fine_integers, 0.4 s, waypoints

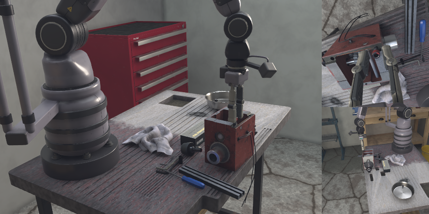R 400 -58 148, -1 1 -100, -59 -81 0, 20. Camera 289 -806 441, -8 94 -34, 100 6 -6
39963,-5782,14777,-29813,9778,119,1996

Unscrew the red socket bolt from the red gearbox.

39882,-5798,14807,-21977,22424,184,1999
